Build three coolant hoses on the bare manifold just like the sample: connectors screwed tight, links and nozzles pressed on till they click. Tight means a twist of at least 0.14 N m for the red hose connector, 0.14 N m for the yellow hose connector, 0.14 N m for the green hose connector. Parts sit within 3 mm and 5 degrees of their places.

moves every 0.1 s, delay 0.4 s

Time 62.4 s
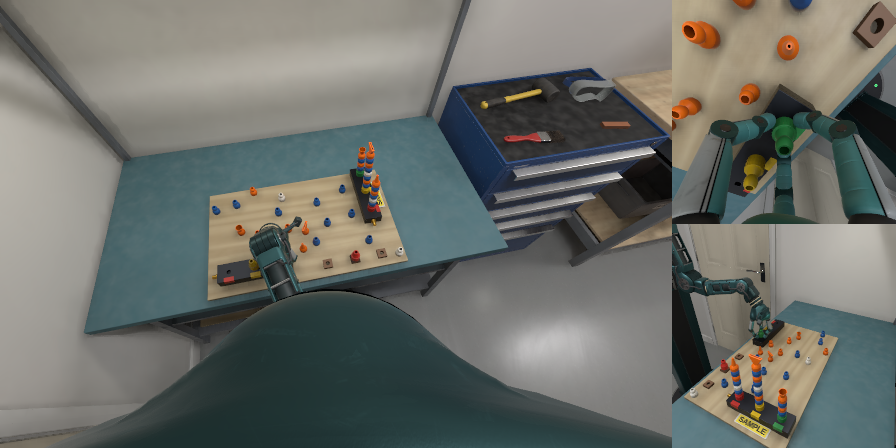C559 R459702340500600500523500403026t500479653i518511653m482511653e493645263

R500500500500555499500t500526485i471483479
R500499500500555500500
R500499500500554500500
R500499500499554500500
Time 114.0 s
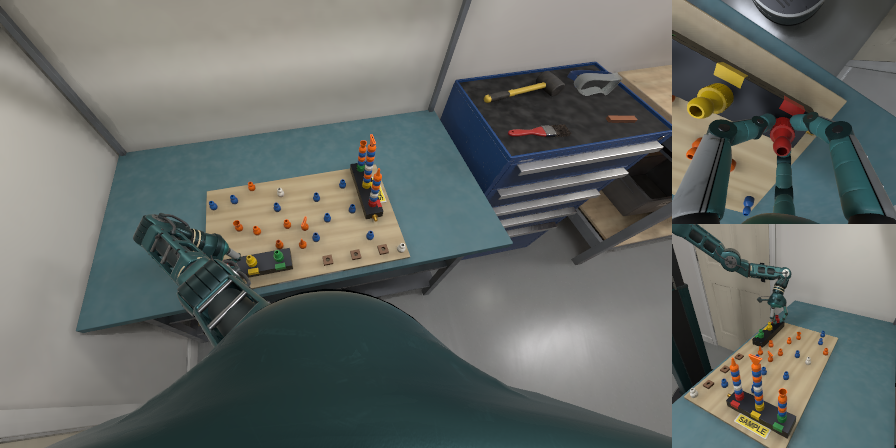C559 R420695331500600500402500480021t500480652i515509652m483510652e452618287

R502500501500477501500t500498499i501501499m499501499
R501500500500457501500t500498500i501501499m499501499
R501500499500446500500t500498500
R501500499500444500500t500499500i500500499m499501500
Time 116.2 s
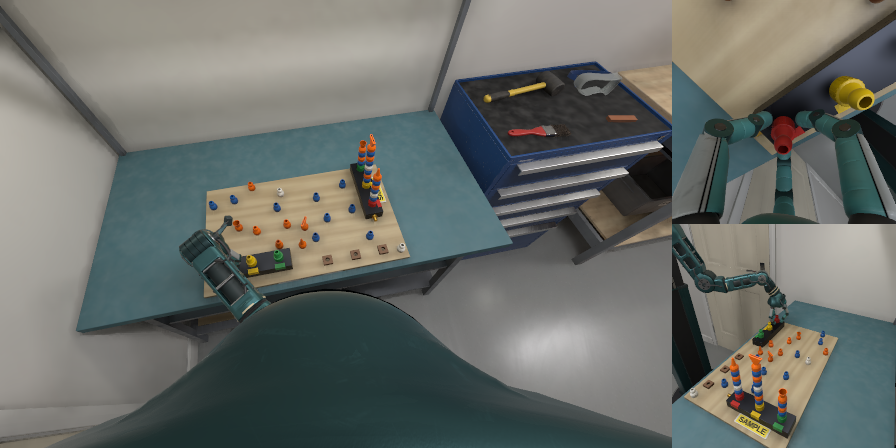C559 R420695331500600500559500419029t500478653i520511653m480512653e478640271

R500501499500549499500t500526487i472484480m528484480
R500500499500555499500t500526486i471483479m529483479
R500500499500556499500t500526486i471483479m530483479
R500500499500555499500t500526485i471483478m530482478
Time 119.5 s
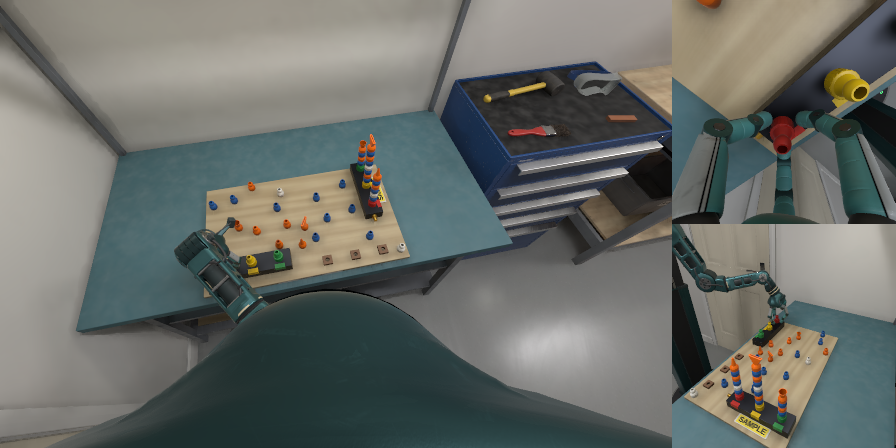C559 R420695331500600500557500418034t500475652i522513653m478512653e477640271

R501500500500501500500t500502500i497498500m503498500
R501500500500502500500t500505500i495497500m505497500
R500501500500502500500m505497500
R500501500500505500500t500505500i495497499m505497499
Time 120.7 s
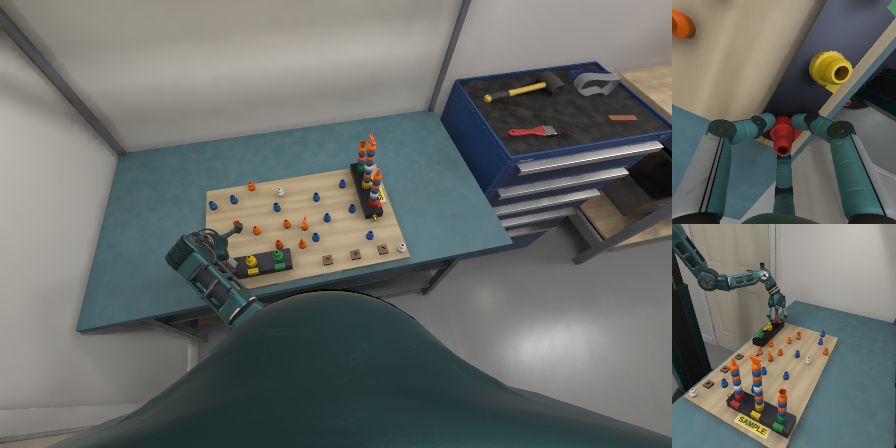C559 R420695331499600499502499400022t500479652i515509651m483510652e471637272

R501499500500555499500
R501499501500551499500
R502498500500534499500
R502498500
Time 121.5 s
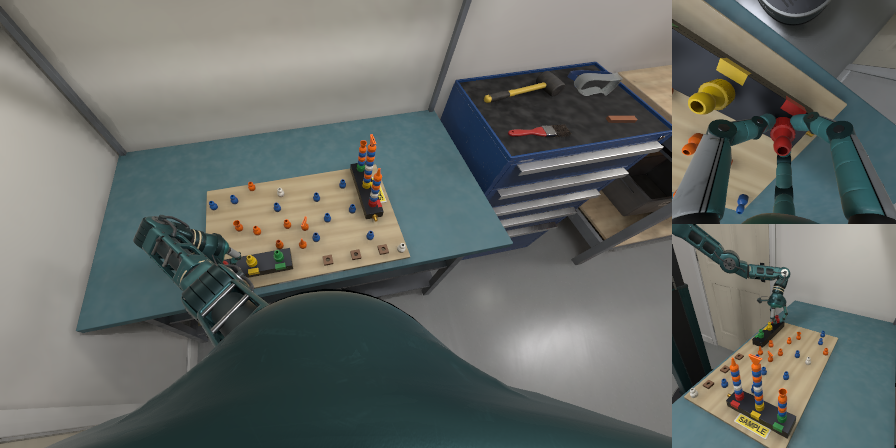C559 R421695331500600501402501479021t500480651i515509651m483510652e453619287

hold
hold
R502499500t500521489i475486484m527483482
R502499500500498501500t500509496i489494494m512492494
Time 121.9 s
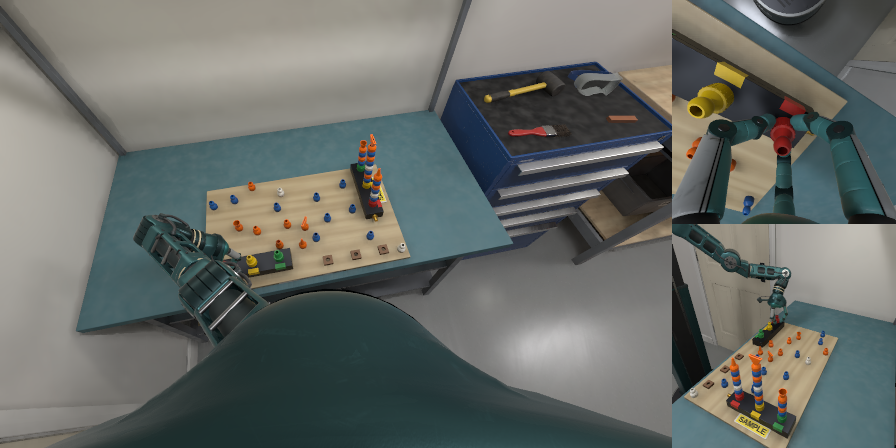C559 R421695331501600500402501480021t500480651i515509651m483510652e452618287

R502499500500497501500t500499500i500500501m500500501
R502499500500494500500t500499500i501500500m499500500
R501499500499476500500t500498500i501501500m499501500
R500500500499457500500t500498500i501501499m499500499
R501501500500446500500
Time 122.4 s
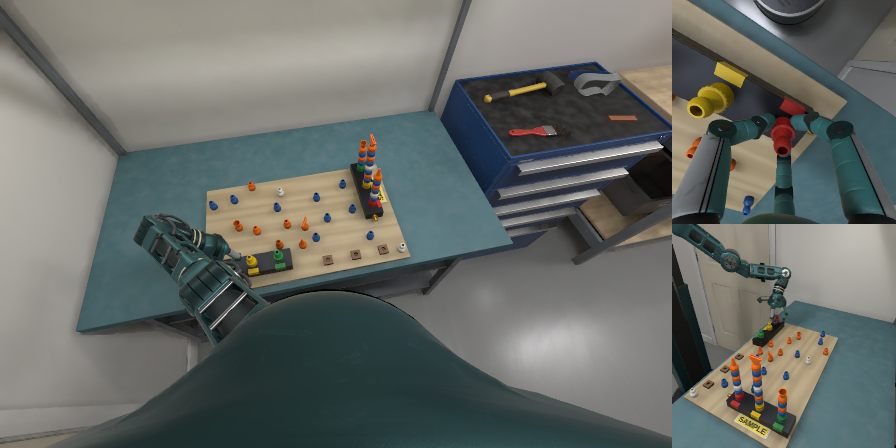C559 R420695331500600500402500479023t500479652i516509652m482510653e453619287

R501500500501444501500t500500499
R501500500501444501500t500501500
R500500500501445501500
R500500500500445501500
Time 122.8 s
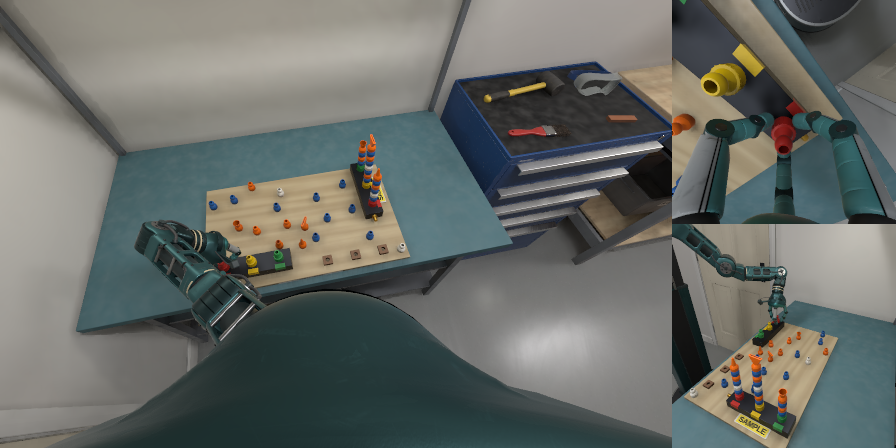C559 R420695331500600499425500434028t500477652i518511652m481511652e459628280

R500500500500444501500
R500500500500444501500
R501500500501448501500
R501500501501467501500
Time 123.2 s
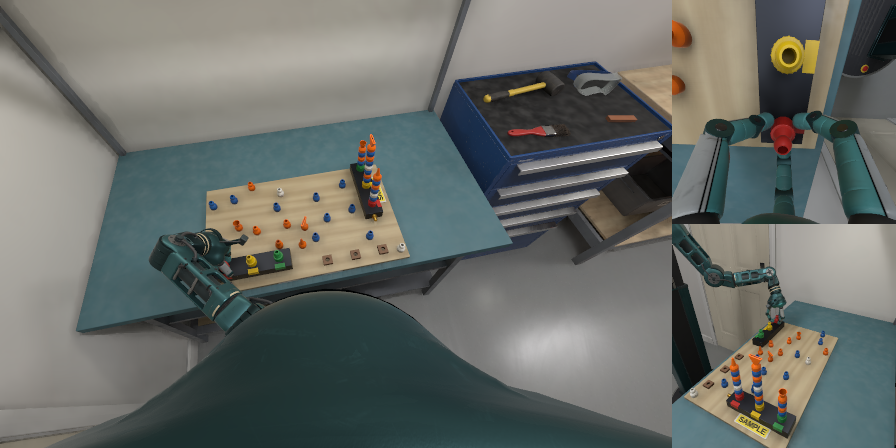C559 R420695331500600499493499400028t500477652i518511652m480511652e470637272

R500500501501487501500t500501499
hold
R500500500500500500500
Rt500500501i499500501m502499500
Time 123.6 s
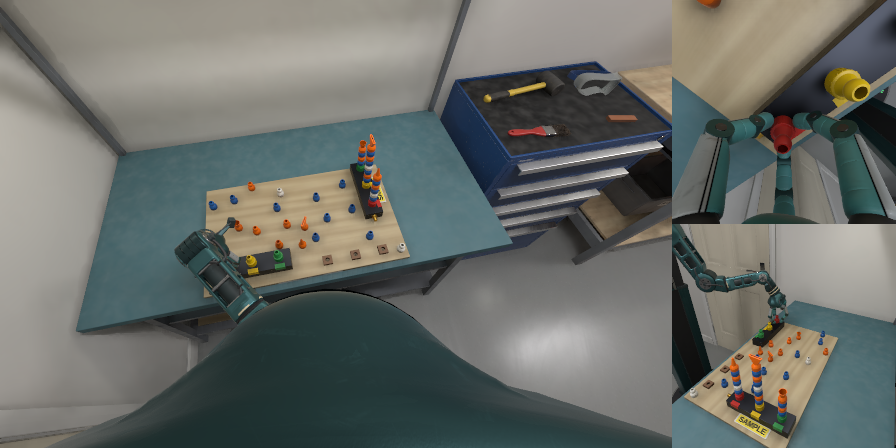C559 R420695331500600500557500418028t500477652i518511652m480511652e477640271

R501500500500501500500t500502501i497499501m504498500
R501500499500502500500
Ri496498500m499500500
R500501500500505499500t500509496i489493494m512493494
R500501500499523499500t500518491i478487486m523487486
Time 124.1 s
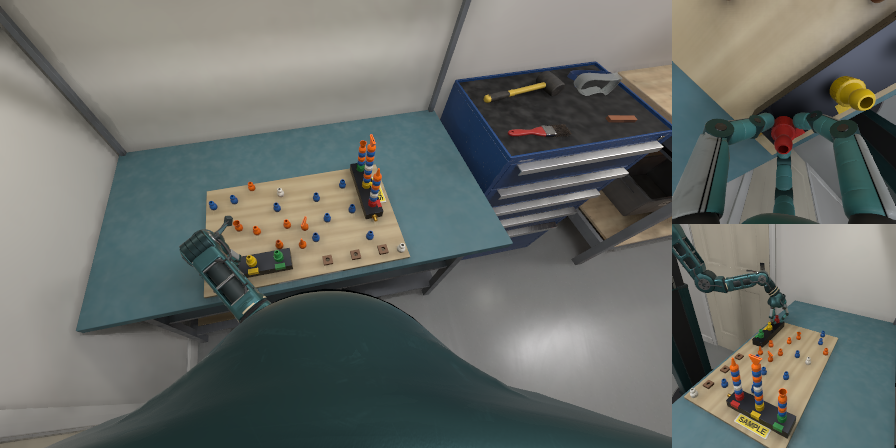C559 R420695331500600500559500419027t500478652i518511652m481511652e478640271

R500501499499542500500t500519490i478487485m523486485
R500500499500553500500t500518491m522487486
R500500500501556499500t500520490i476486484m525485484
R500500500500556499500t500522488i474485481m527484481
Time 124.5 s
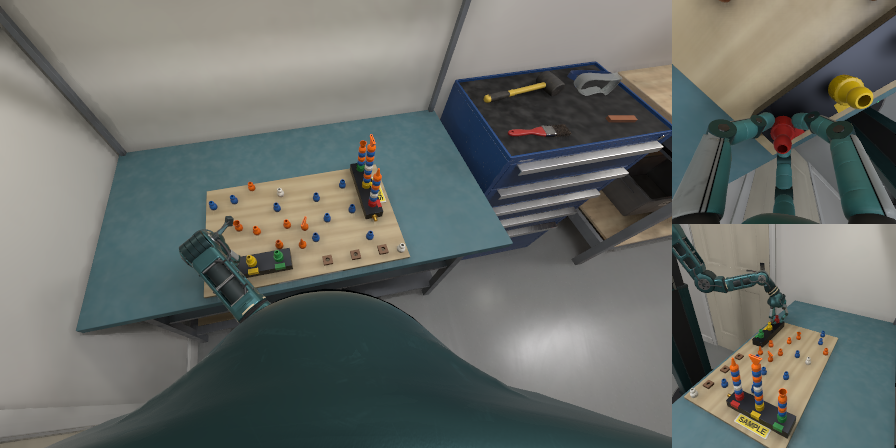C559 R420695331500600500553500415023t500479652i516509652m483510652e476640271

R500500500500556500500t500525486i471483478m530482478
R500500500500555500500
R500499500500555499500
R500499500500555499500i471483479
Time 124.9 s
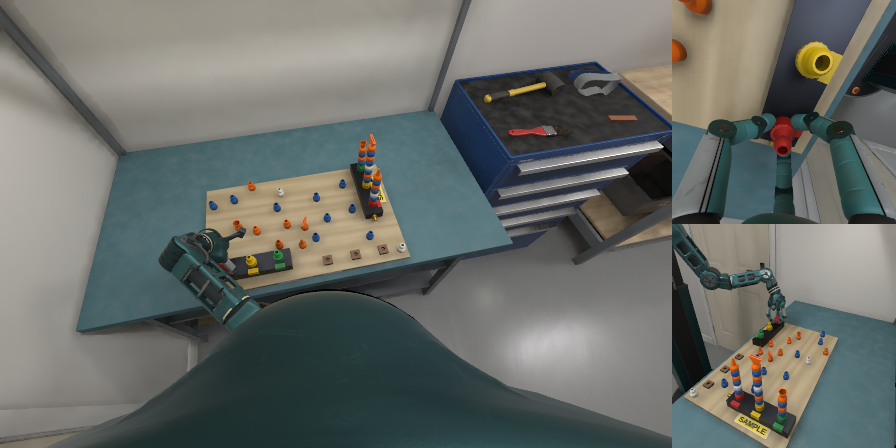C559 R421695331500600500482500402021t500480652i515509652m484510652e468636274

R501499500500552500500
R502499500500534500500
hold
R502499500499502500500
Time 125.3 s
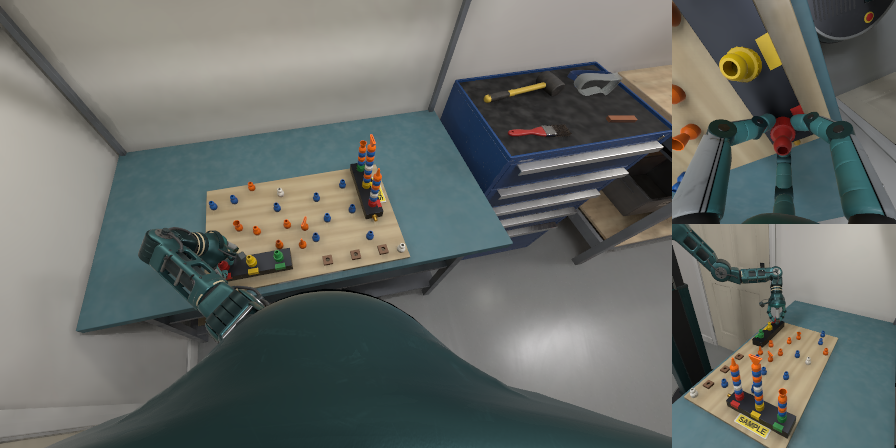C559 R420695331500600500418500443021t500480651i515509651m484509652e456625282

hold
hold
R501499500500500500500
hold
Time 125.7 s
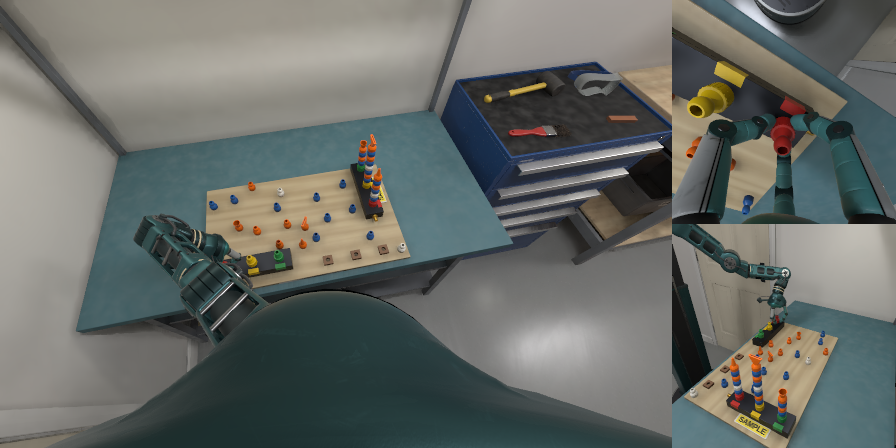C559 R421695331500600500402500479021t500480651i515509651m484509652e453619287

hold
hold
R501499500500498500500t500521489i475485483m526484483
R502499500t500509496i489493494m512493494
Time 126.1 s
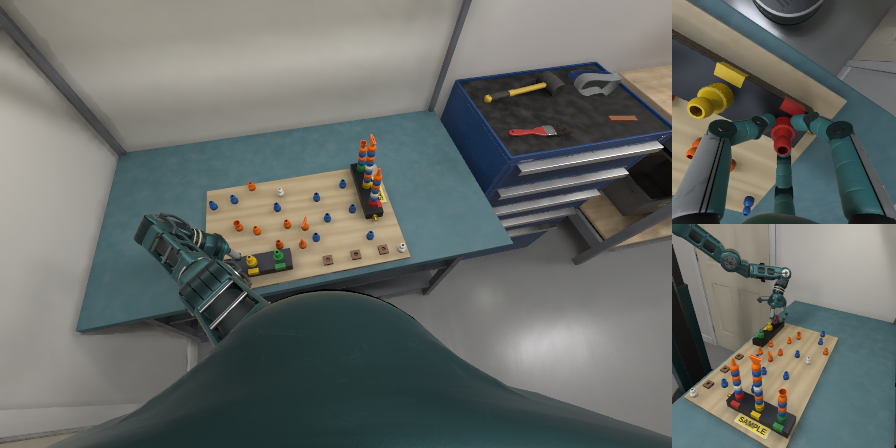C559 R420695331500600500402500480021t500480651i515509651m484509652e452618287

R502499500500497500500t500499500i500500501m500500501
R502499500500494500500t500499500i501500500m499500500
R501500500500476501500t500498500i501501500m499501500
R501501500500457501500t500498500i501501499m499501499
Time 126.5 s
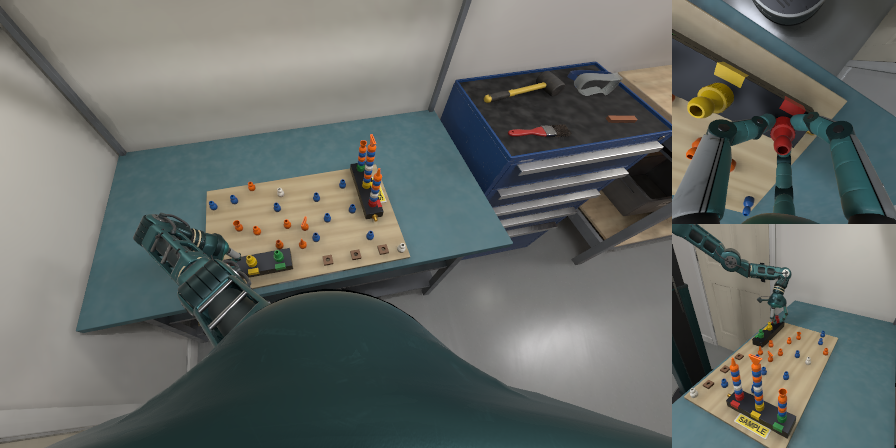C559 R420695331500600500402500479022t500480651i516509652m483510652e452618287

R501501499500446500500
R500500499501444500500
R500500500501444501500t500501499m500500499
R500500500501444501500t500501500
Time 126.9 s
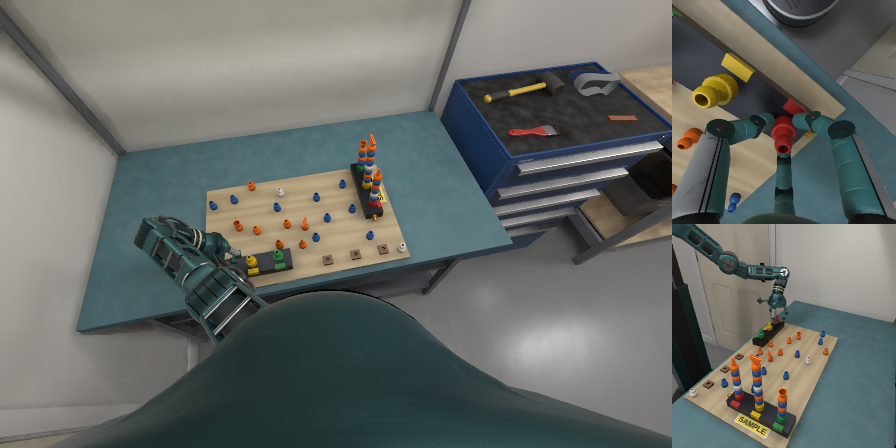C559 R420695331500600499413499451027t500477652i518510652m481511652e456625283

R501500501501444501500t500501500
R501500501500444500500
R500500500500445500500
R500499500501449501500
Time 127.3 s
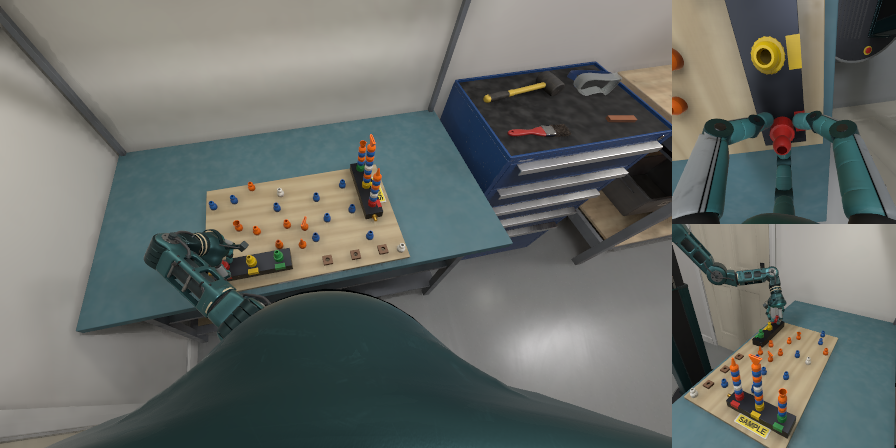C559 R420695331500600499474499403028t500477651i518511652m481511651e468636274

R500499501501467501500
R500500501501486501500
R500500500
hold
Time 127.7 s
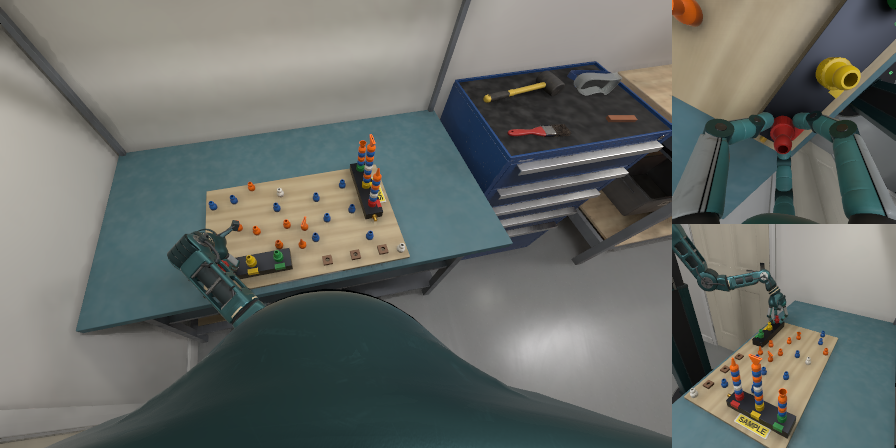C559 R420695331501600499549499413028t500477652i518511652m480511651e476640270

Rt500501501i499499501m500500502
R500500500499501500500t500503501i497498501m502499502
R500500500499502500500t500504501m503498501
Rt500499500i499500500m505497500
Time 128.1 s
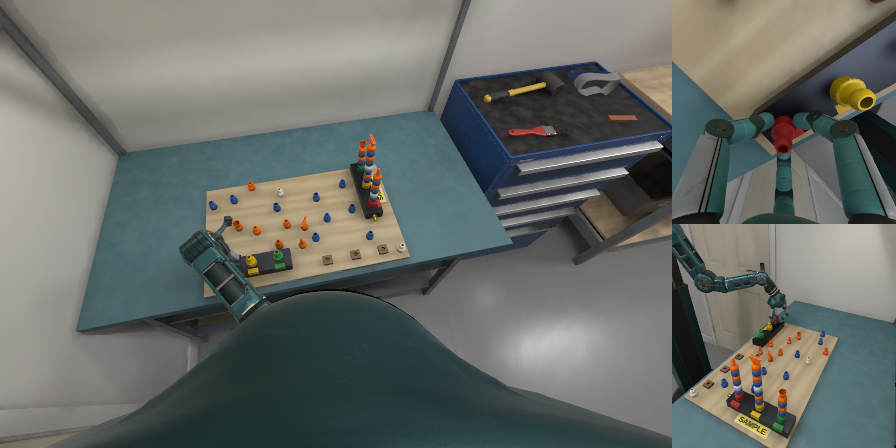C559 R420695331500600501559501419028t500477652i519511652m480511651e478641270

R500501499500505500500t500506498i493496497m507496497
R500501499500523499500t500515493i481489489m517490490
R501501499500542499500t500520490i476486485m522487486
R500501499500553500500t500521489i476486484m522487485
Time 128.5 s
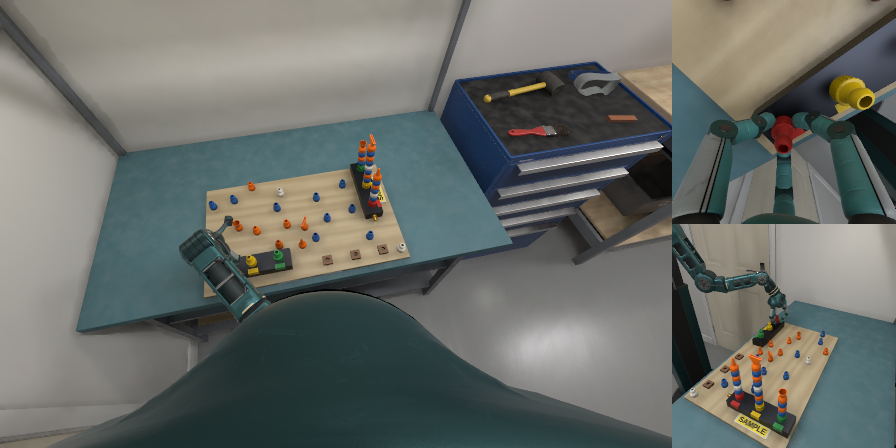C559 R420695331500600500558500418025t500479653i518510653m482510653e477640271

R500500500500556500500t500523488i474484482m525485483
R500500500500556499500t500525486i470482479m528483480
R500500500500556499500t500527485i469482477m530483478
R500500500500556499500
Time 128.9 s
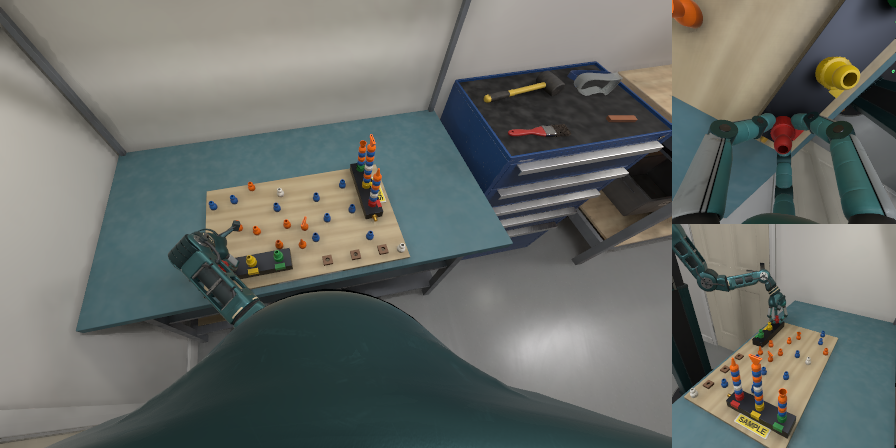C559 R420695331500600499512499401022t500480652i516509652m484509652e473639271

R501500500500555499500
R501499500500555500500
R501499500500552500500
R502499500499533499500
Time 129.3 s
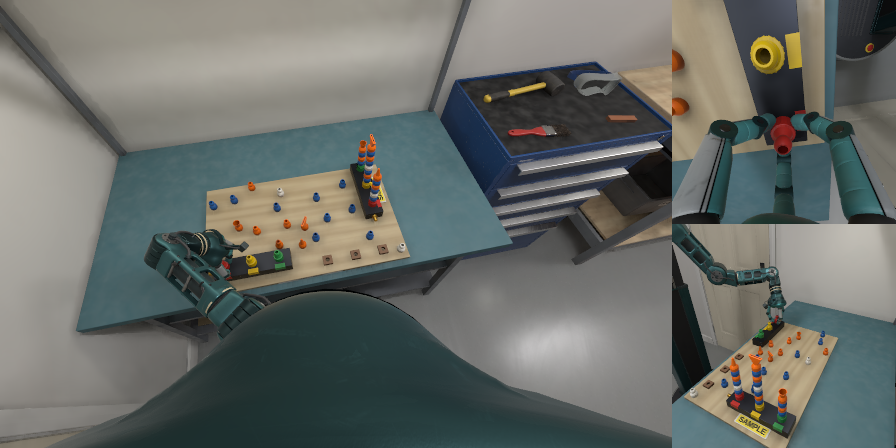C559 R420695331500600500438500422021t500480652i516509652m484509652e462631277

R502499500499513499500
hold
R502499499
R501499499500500500500
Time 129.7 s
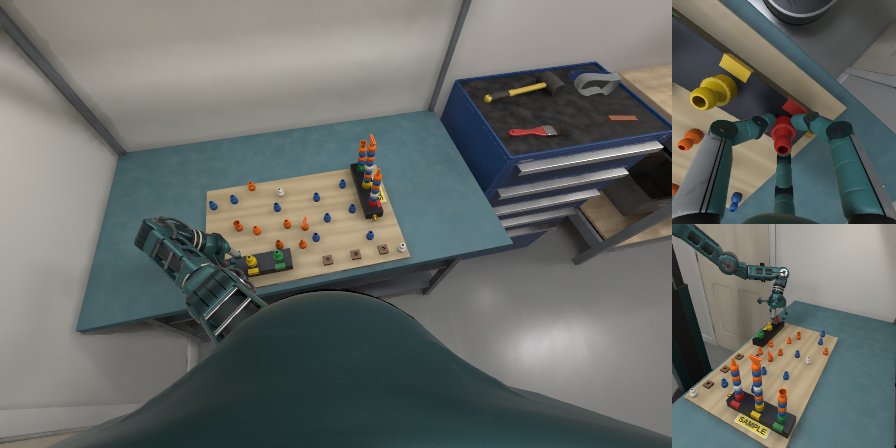C559 R420695331500600500403500477021t500480652i516509652m484509652e453619287

hold
hold
hold
R502499499500498501500t500523487i473483481m526484482
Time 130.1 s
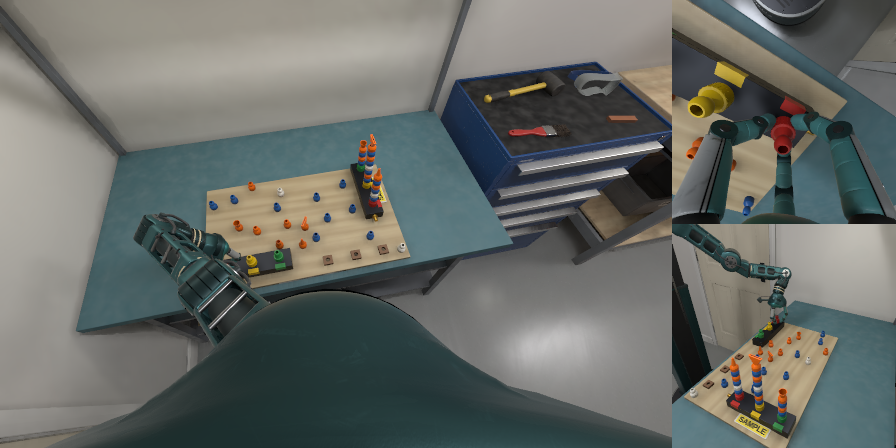C559 R420695331501600500402501480021t500480652i516509652m484509652e452618287

Rt500510496i488492494m512493494
R502499500500498500500t500499500i500500501m500500501
R501499500500493500500t500499500i501500500m499500500
R501500500500473500500t500498499i501501499m499501499
R501501499500452501500t500498500i501501499m499501499
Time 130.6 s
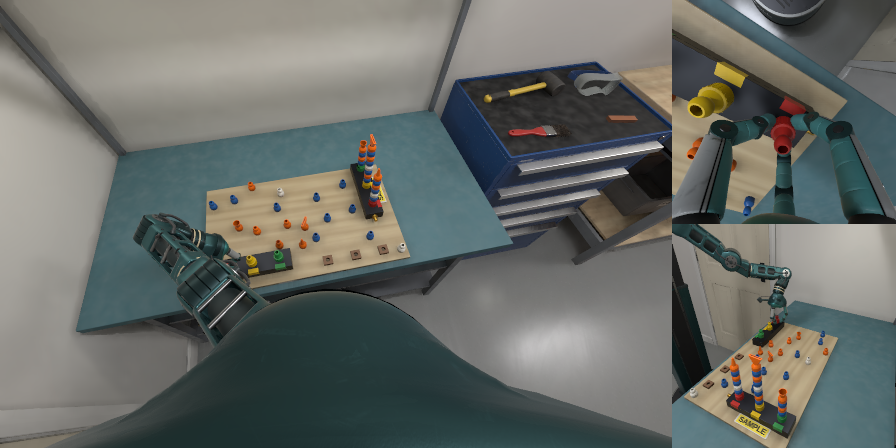C559 R420695331500600500402500479021t500480652i516509652m484509652e453619287

R501501499500440501500t500497500i502501499m498501499
R501500500501437500500m498501500
R500499500501436500500t500499500
R500500500501437501500
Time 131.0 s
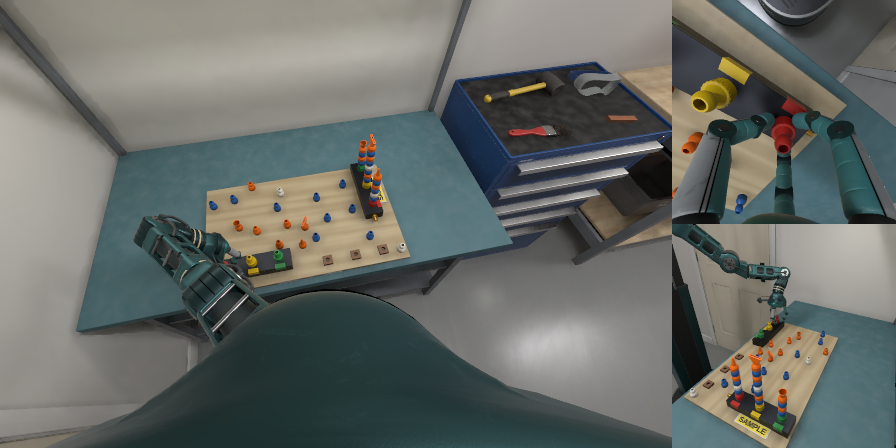C559 R420695331500600499410500457027t500478652i518510653m481511652e457625282

R500500501501438501500i502501500
R500499501501442501500
R500499502501461502500
R500499502501484502500
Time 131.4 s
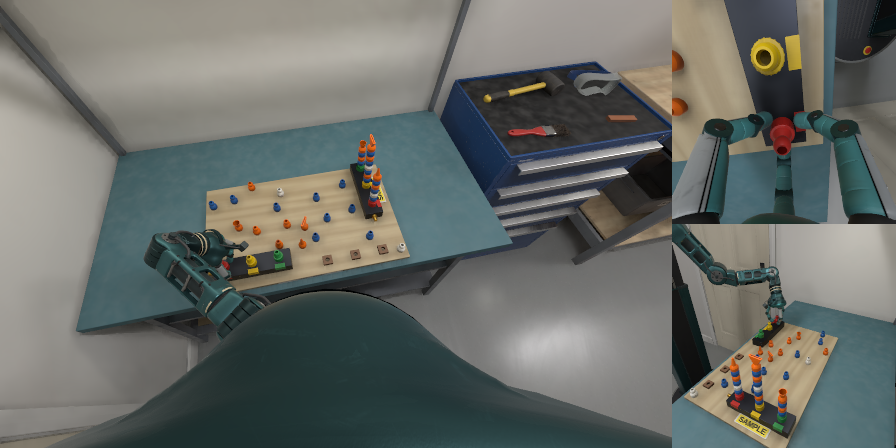C559 R420695331501600499476499403031t500475652i520511652m480512652e469637273

Rm499501500
R499500500
R499500500500500500500
R500500500
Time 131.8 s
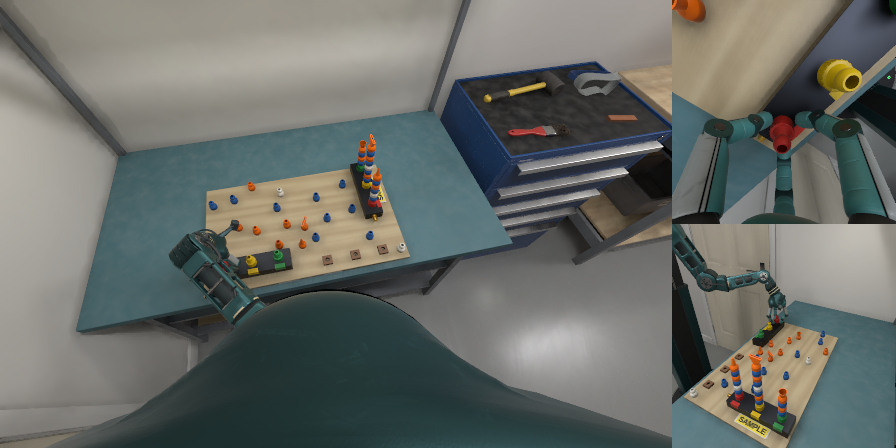C559 R420695331500600500542499409032t500475652i521512652m479512652e476640270

Rt500505500i497498500m504498500
R501500499500501500500
R500500499500502500500t500505500
R500501499500502500500t500499500i497498500m504498500
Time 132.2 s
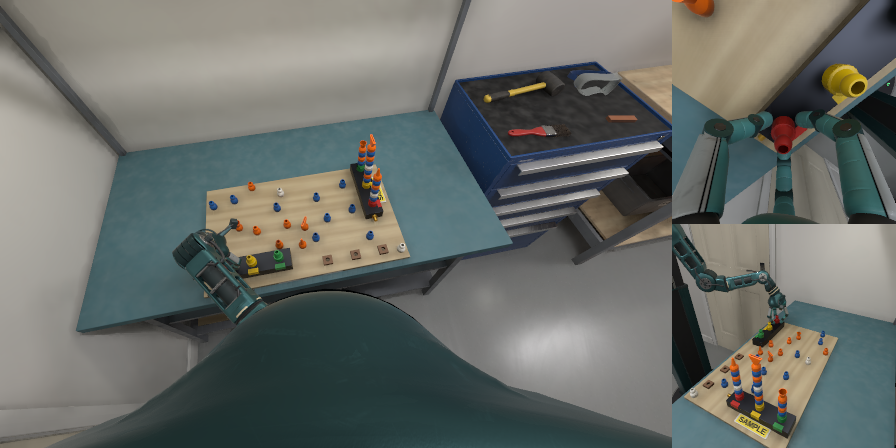C559 R420695331500600500542500409033t500475652i521512652m478512652e476640270

R500501499500512500500t500500499i497498500m504498500
R501501499499533500500i496498500m499500500
R500500500499552500500t500511496i491495496m510494495
R499500501500560499500t500522490i480489487m521487486
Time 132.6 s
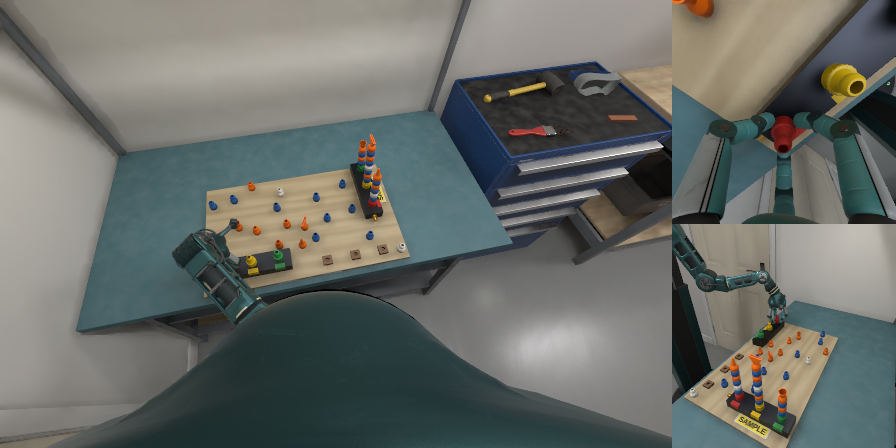C559 R420695331500600500541500409026t500479653i519511652m482511652e476640270

R499500501500562499500t500529484i472484479m532481477
R499499501500563499500m531482477
R500499501500562499500t500527485m530482478
R500499501500562499500m530482478
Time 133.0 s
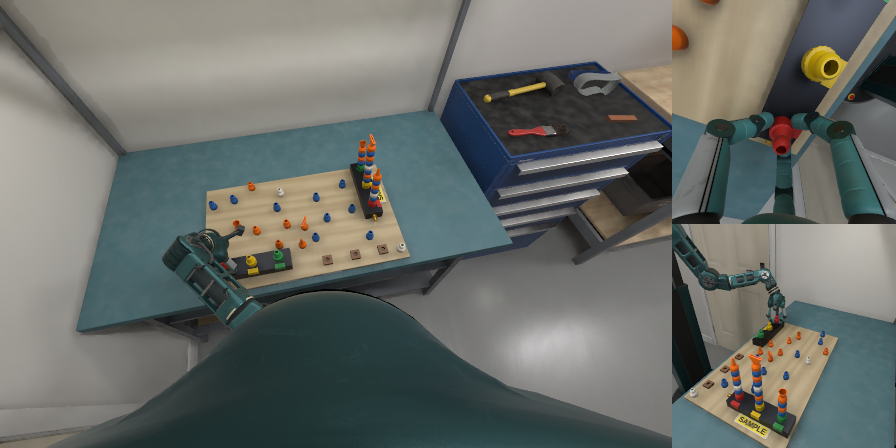C559 R420695331499600499491499400023t500478652i515509652m483510652e469636273

R501498501500553500500i474484480m530482478
R502498501500531499500
R502498500500511500500
Ri474484480m529481478
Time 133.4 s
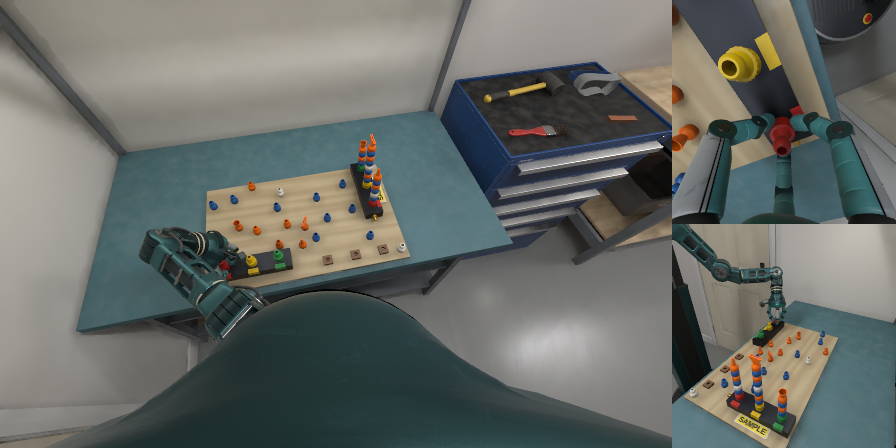C559 R420695331500600500417500444021t500480652i515509651m484509652e456624283

Ri474484480m529481478
Ri474484481m529481478
R501499499500500500500i474484481m529481478
Ri474484481m529481478
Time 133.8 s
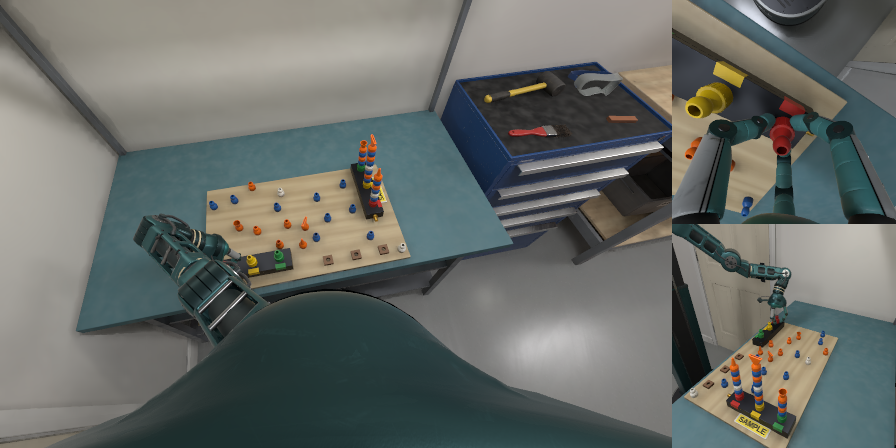C559 R421695331500600500402500480021t500480652i515509651m484509652e453619287

Ri474484481m529481478
R502499500i474484481m529481478
Rt500519491i481488488m522485486
R502499500500498500500t500506498i494496497m507495497
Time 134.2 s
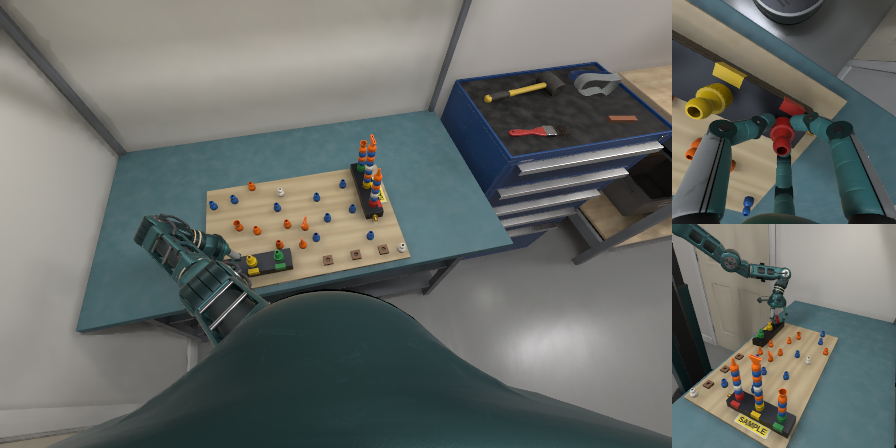C559 R420695331500600500402501480021t500480652i515508651m484509652e452618287

R502498501t500499500i501500500m499500500
R502499501499498500500t500499500
R502499501499492501500t500498499i501501499m499501499
R501500500499471501500t500498499i501501499m499501499
R500501499500450501500t500498500
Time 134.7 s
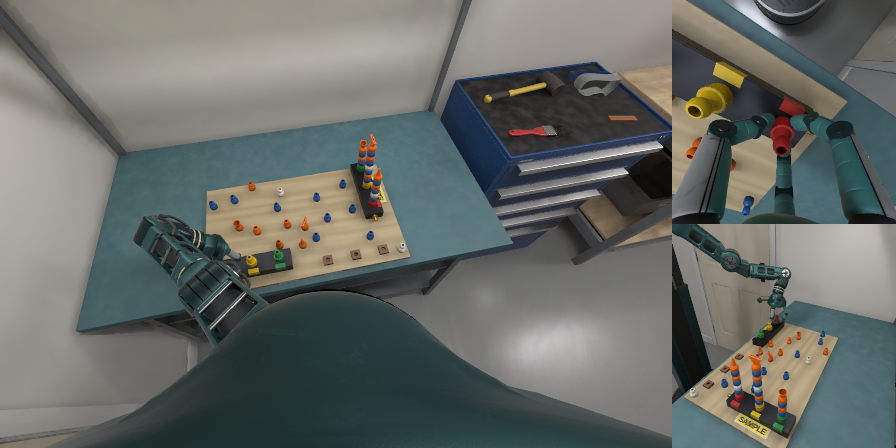C559 R420695331501600501402501479024t500478653i516509652m482510652e452618287

R500500499500439501500
R500500499501438501500
R500500500501438501500i501501500m499501500
R500500500501438500500i502501501
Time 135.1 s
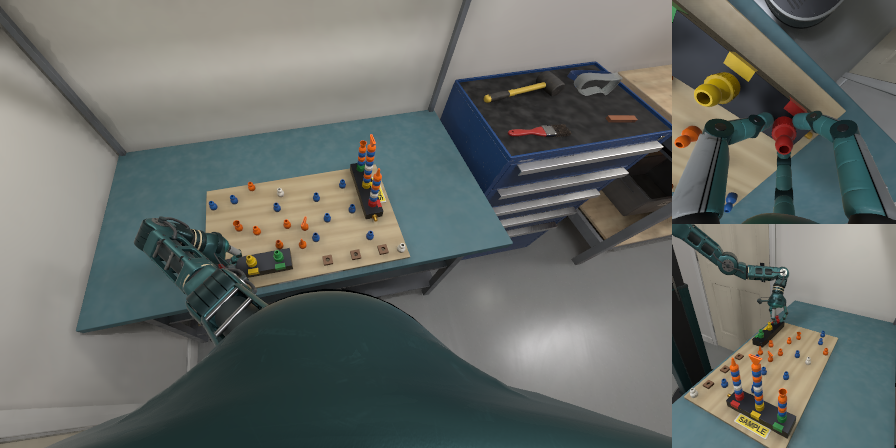C559 R420695331500600499417499445028t500476652i518511651m480511652e457626282

R501500501500438501500i503502501m499501501
R500500501500444501500
R500500501501464502500t500499500
hold
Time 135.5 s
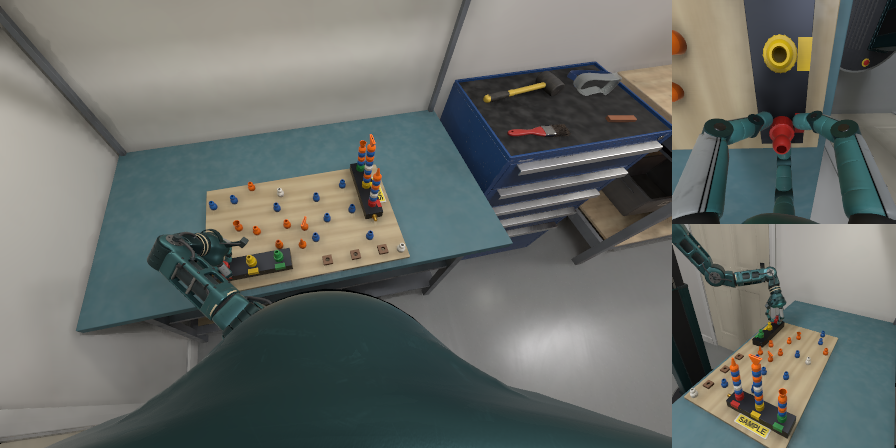C559 R420695331501600499489499401030t500476652i519511651m480512652e470637273

R499500500500497501500i501500501
hold
hold
hold
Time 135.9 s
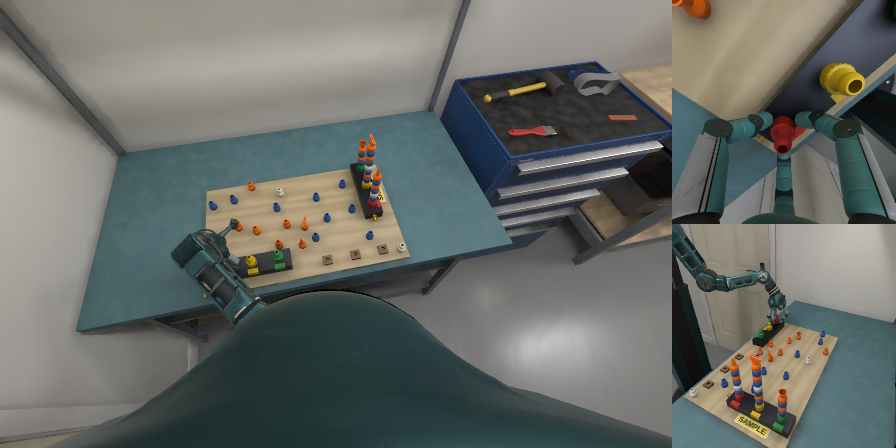C559 R420695331500600500542500409033t500475652i521512652m479512653e476640270

R501500500
R501500500500501500500t500504500i495497500m504497500
hold
R500500499500502500500t500504500i495497500m505497500
Ri495497500m501500500
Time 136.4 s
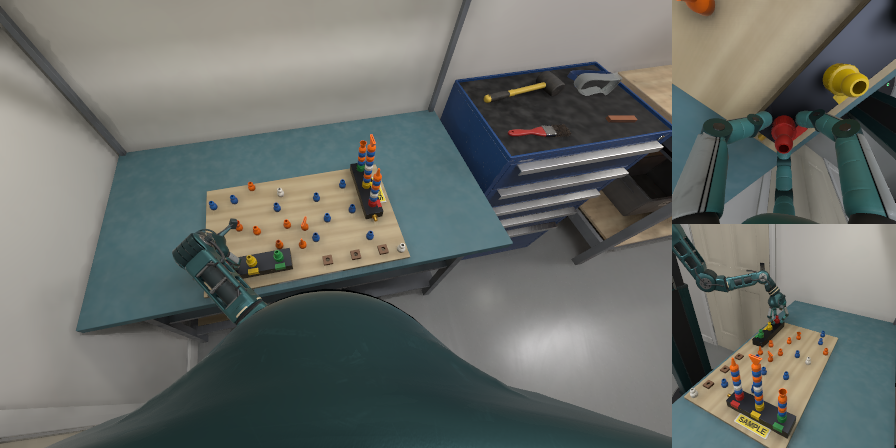C559 R420695331500600500542500409033t500475652i522513653m479512653e476640270

R500500500500514500500t500507497i490494495m510494495
R500501500499536499500t500514493i482490489m518489489
R499501499499553499500t500519491i478487485m524486485
R499500500500560499500t500519490i478487484m524486484
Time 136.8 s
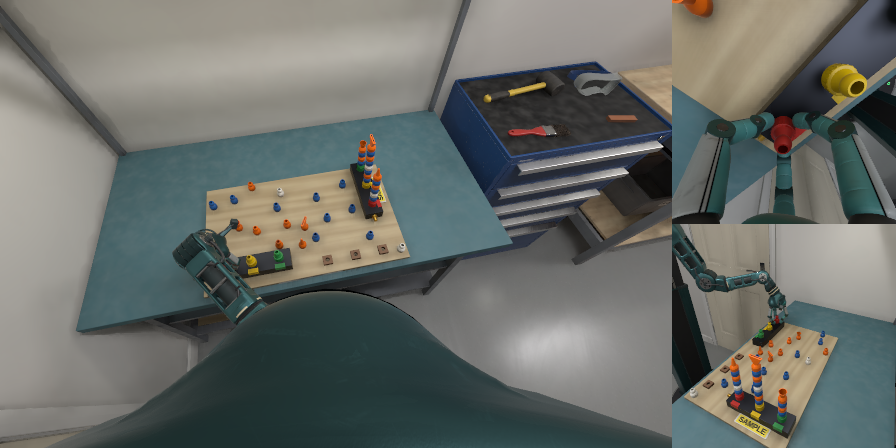C559 R420695331500600500540500409026t500478653i518510653m482510653e476640270

R499499500501562500500t500521489i475485482m527484482
R500499500501563499500t500523487i472484480m529483479
R500499500500562499500t500524487i471483479m530482478
R500499501499562499500
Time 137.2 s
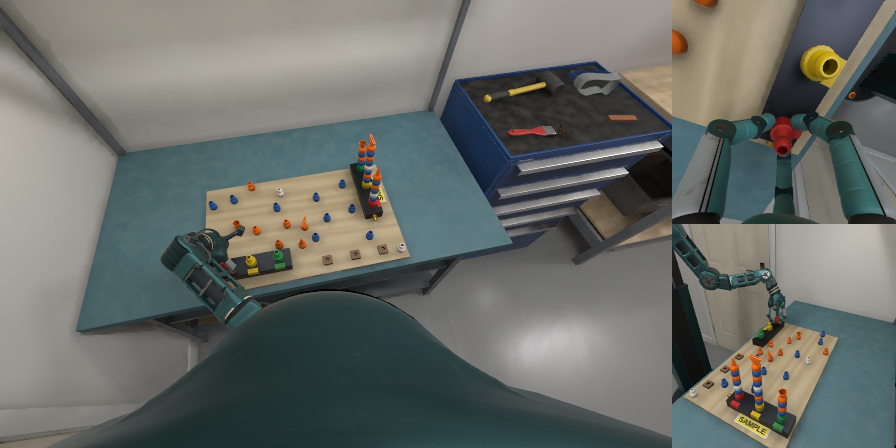C559 R420695331500600499488499401022t500479652i515509652m483510652e468636273

R501499501500552500500m530482478
R501498500500528499500
hold
R502498500499501500500
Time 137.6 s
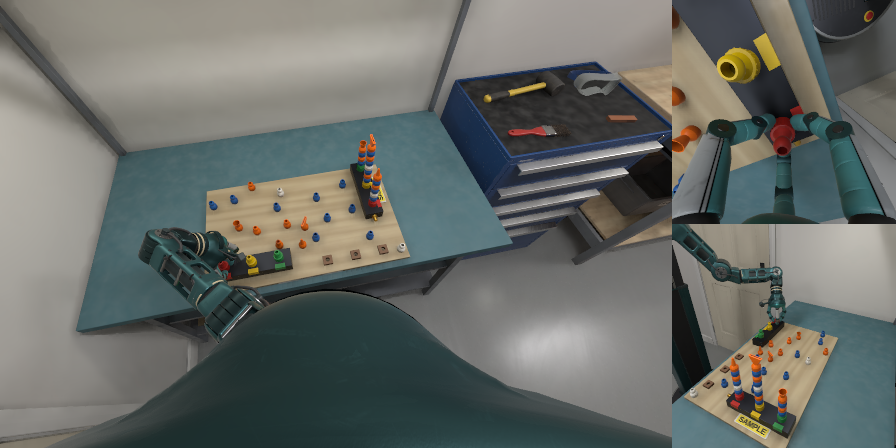C559 R420695331500600500416500446021t500480651i515509652m483510652e455624283

hold
hold
R501499499
hold
